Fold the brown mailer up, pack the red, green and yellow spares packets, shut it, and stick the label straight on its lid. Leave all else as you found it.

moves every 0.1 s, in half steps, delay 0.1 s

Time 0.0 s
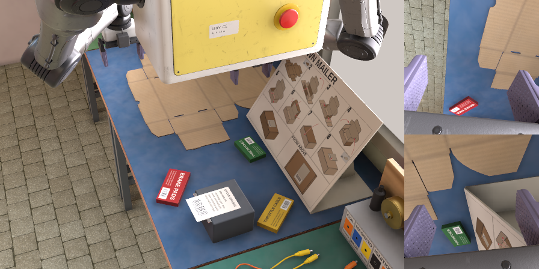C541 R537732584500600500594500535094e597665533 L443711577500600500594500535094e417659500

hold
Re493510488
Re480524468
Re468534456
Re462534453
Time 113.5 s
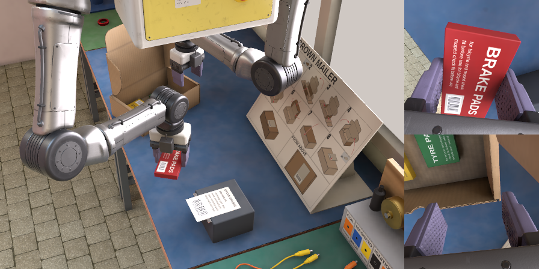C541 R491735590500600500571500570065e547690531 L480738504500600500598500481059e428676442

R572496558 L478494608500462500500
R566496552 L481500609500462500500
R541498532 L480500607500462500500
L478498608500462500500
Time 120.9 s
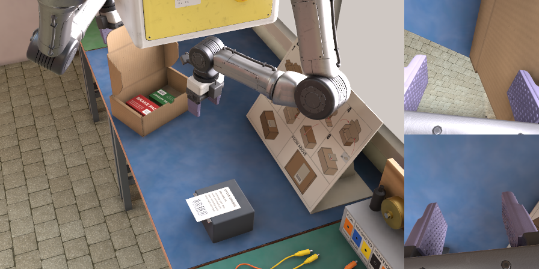C541 R501731547495600506571499571065e569680494 L439715603518597482568475432094e409674532

L551550448481500478500
L544558455478500478500
L538568461478500478500
L529574470477500476500
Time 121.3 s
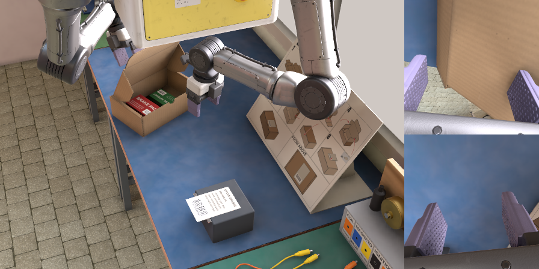C541 R501731547495600506571499571065e569680494 L450729591535587465561451438094e417679528

L521578477478500478500
L514580488485500485500
L506578494493500492500
L503558496
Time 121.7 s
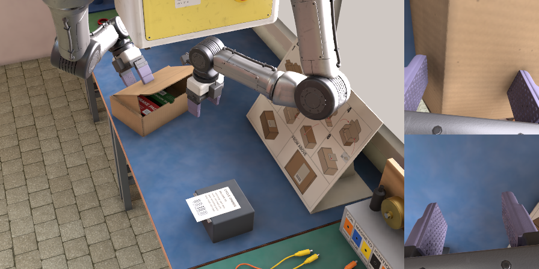C541 R501731547495600506571499571065e569680494 L454744588545577454554436445094e422678533

L499534498
L497516499501500502500
hold
hold
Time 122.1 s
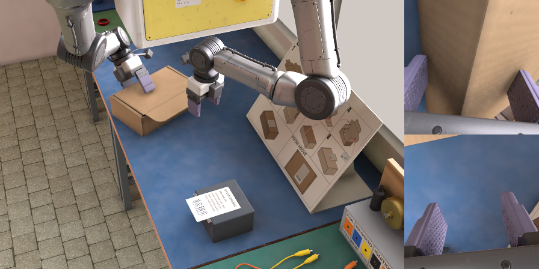C541 R501731547495600506571499571065e569680494 L454750588546576454554435446094e425676537

hold
R478506522
R455512543
R445516554
R451522548 L500500500
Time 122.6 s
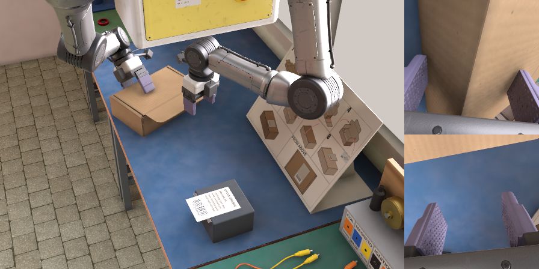C541 R497732552494600506571499571065e564683498 L453750588545576454554435446094e425676537

R463538537
R475554525
R485558515 L502498499
R491554509 L502498499500498500500
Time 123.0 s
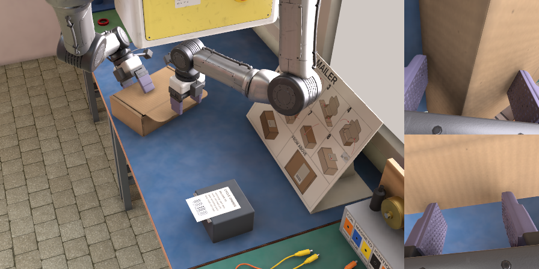C541 R488741560495600506571499571065e554686507 L453750588545576454554436446094e425676537

R492544511501500502500
R492540511
R497540506496500497500
R500542500493500495500
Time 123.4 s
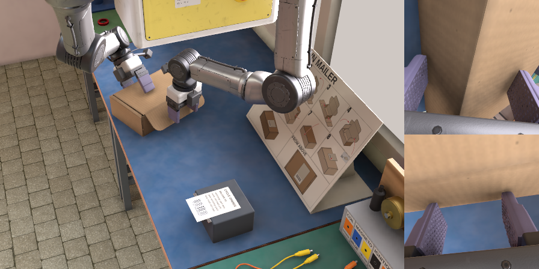C541 R486750562494600507571499571065e552687510 L453750588546577455554436446094e425676537

R499542498493500495500
R497532502496500497500 L503496498
R497518504 L500482500
R499502503 L497464502
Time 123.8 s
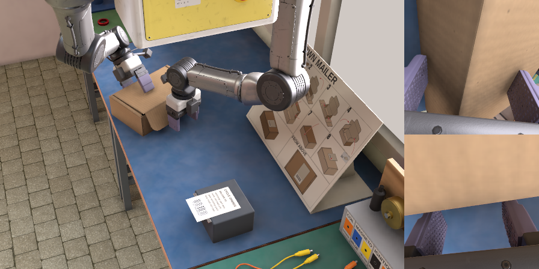C541 R486758562498600503570500571065e549688513 L453749588545577455555436446094e425676536

R498484501502500503500 L498454501
R497466502506500506500 L503454498
R497448504506500506500 L508472493
R495436507505500504500 L508492493
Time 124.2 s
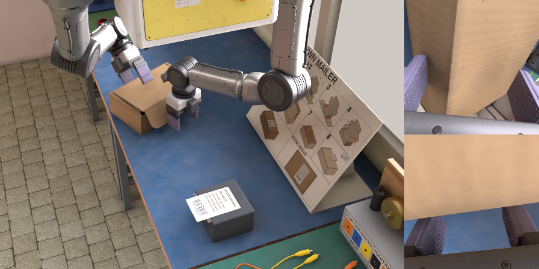C541 R486756562496600504570500571065e550688512 L453741588545577455555436446094e422678533

R492432507 L506500494
R491440508
R483464514507500508500
R476488523515500515500
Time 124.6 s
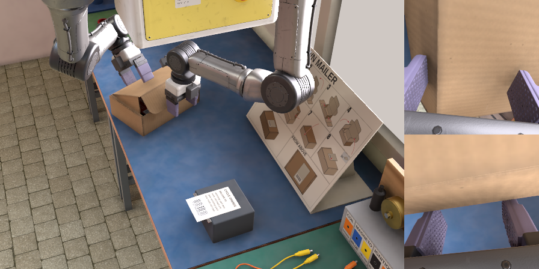C541 R485743563494600506570500571065e551687510 L453740588545577455555436446094e422678531

R475502525521500521500
R473504526525500525500
R473502526527500528500
R475498525526500527500 L505506497
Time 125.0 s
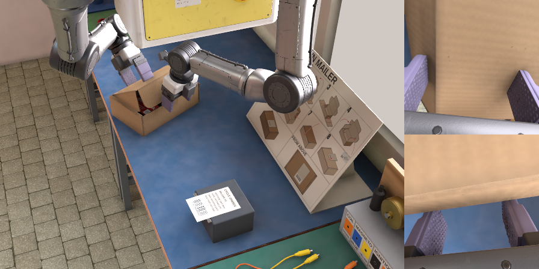C541 R479743569478595522570500571065e555687509 L453739588546576455554435446094e421678532

R484494516516500516500 L507516496
R492494507507500508500 L506528494
R498494501 L504532495
R503492498 L504534495
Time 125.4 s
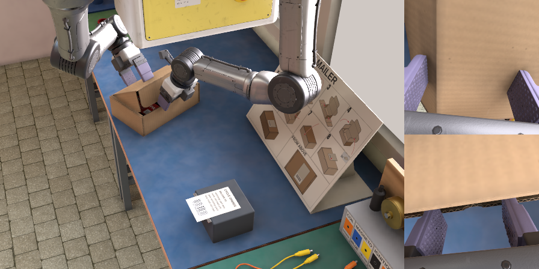C541 R477743571470591530570500571065e556687509 L453740588547575454553434447094e422678533

R506496494 L504528495
R508498493 L503524494
R514496488 L503524494
R521492479 L503526494
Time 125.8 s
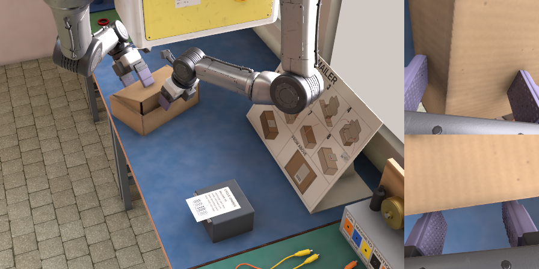C541 R478743570469590530570500571065e557686508 L453745588546577455554436446094e423677534

R532484466495502496500 L506526494
R540478457489500488500 L503524496
R545474457484500484500 L501520497
R540472461484500484500 L501518497
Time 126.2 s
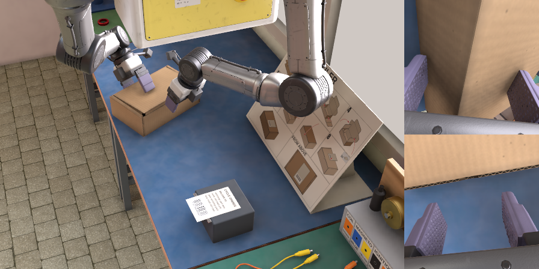C541 R484740564473592527570500571065e562684503 L454750588546576455554436446094e425676536

R523482476489500488500
R509494491 L501508497
hold
hold
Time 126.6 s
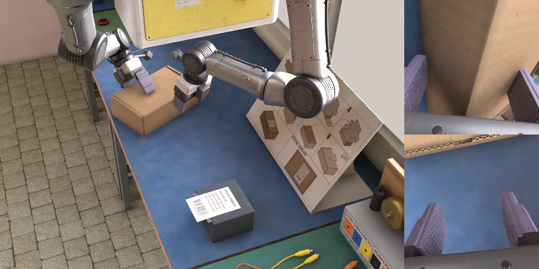C541 R490736558481596519570500571065e564683500 L454751588546576454554435446094e426675538

R502500499500500500460 L491470505502500503490
R501500497500500500460 L482434508505498504490
R497500499500500500460 L473416497507498505460
L471420477508500509460
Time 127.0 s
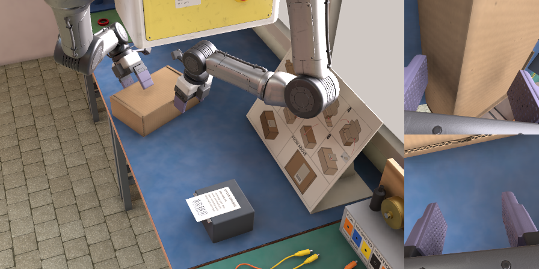C541 R490736558481596519570500571065e564683500 L452744589545577456555436446094e422677534

R500500500500500500460 L466436455510498513460
R501496502499500498460 L461456439511496515460e435512417
R495474516490500490460 L456476426508494514467e432506412
R488448532479496479465 L456488421508492514500
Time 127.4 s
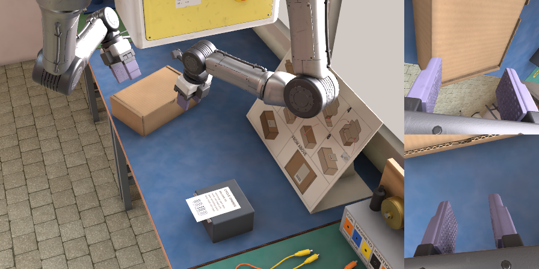C541 R490735558481596519570500571035e563683500 L445730580539584462561446442060e411681518

R480438546476488474500 L456492421508492514500
R471440551480480477500 L456496426512494514500
R462454551487472485500 L467512454528502514500
R458468549493466492500 L479528487547512515500
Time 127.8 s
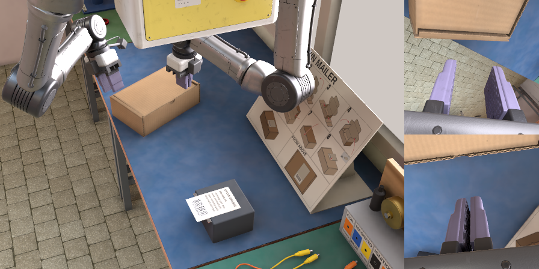C541 R486723567496600503564500577000e550688514 L435728563531591471570458442036e400681498

R459478546498462497500 L490530503556518514500
R457482542499460498500 L494524506558522513500
R455484543500462500500 L497516504557524512500
R459486541500466500500 L504508503554528511500
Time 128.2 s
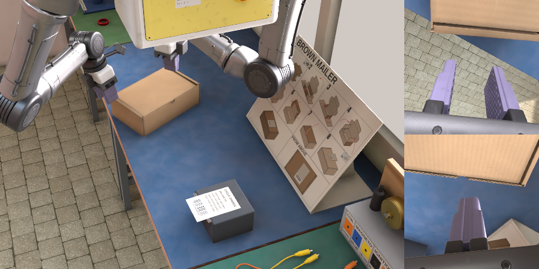C541 R477718577500600500541500591000e541689531 L432734562519598506565492424036e395679483

R477490524500478500500 L512502500553530509500
R492496507 L520500498553532509500
L526496490551534508500
L531494485550536507500
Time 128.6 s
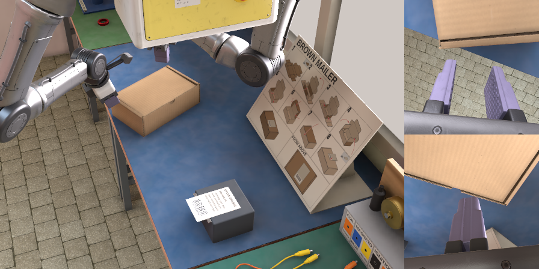C541 R471715583500600500524500597000e538689539 L434735562517590541545530416036e392675471

L538492481549538505500
L544492473546542504500
L550492463545542502500
L553494452545544502500
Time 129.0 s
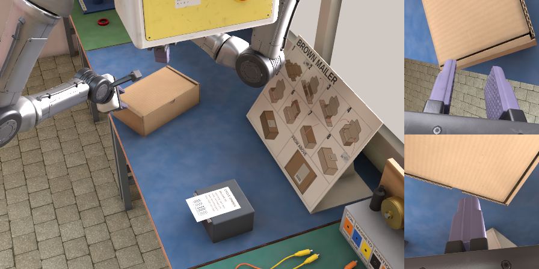C541 R471716582500600500525500597000e538689539 L442733558529571564519561423036e390671462

L559498442541546500500
L559500433538546499500
L559504421537546497500
L560508407536548494500
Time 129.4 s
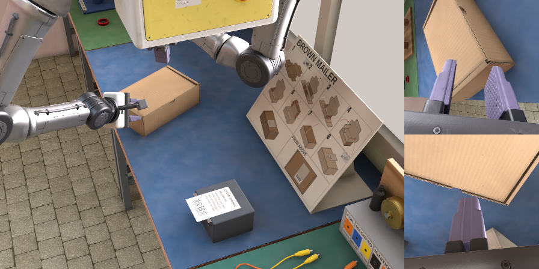C541 R471716583500600500525500597000e538689539 L456733543555548569492585447036e388668456

L559510396533550493500
L556510386530552492500
L551514378525550488500
L544516370522550486500e497502511
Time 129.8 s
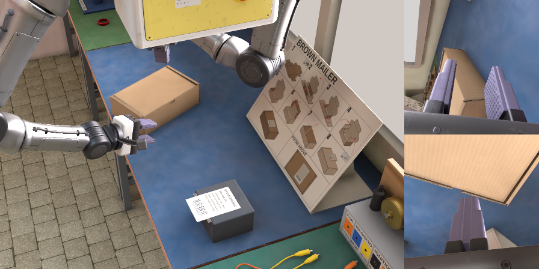C541 R471716583500600500525500597000e538689539 L468735523577531555483594471036e387666455

L536516363519550485500e499504514
L528514361516548484500e504508511
L525516360513546482500
L528518365510546481500
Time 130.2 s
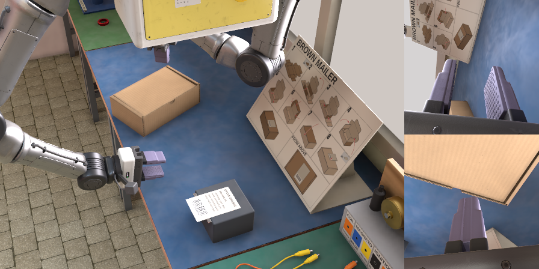C541 R471716583500600500525500597000e538688539 L476738493595515526487599492036e387667457

L545520381506540483500
R501500502 L559522405504530486500
L546516447502518492500
L517506486
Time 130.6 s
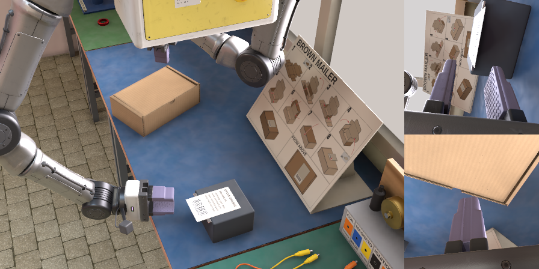C541 R471716583500600500525500597000e538689539 L485742466600501498499600500036e396673458

hold
hold
hold
hold
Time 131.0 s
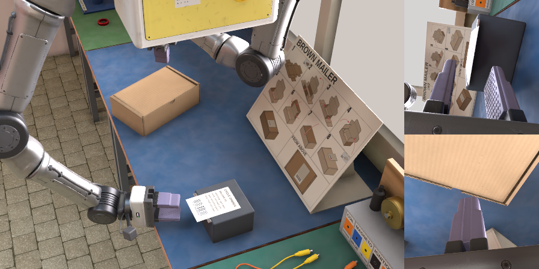C541 R471716583500600500525500597000e538689539 L487743464600500495500600500036e398674458

hold
L501502502
hold
L501500502
